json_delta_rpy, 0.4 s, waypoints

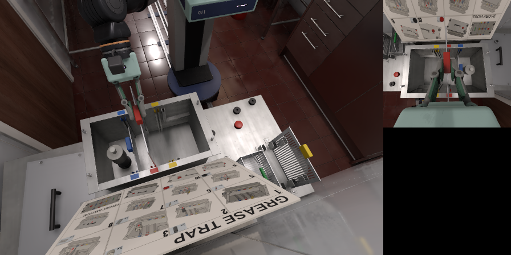R 672 -447 337, 68 1 -73, 1 -100 -1, 13. Camera 931 -418 767, -38 19 -91, 32 95 6

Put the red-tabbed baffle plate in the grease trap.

{"arm": {"position": {"x": -0.7, "y": -3.0, "z": -9.5}, "rotation": {"roll": -0.1, "pitch": 0.1, "yaw": -0.5}, "grip": 0.00}}
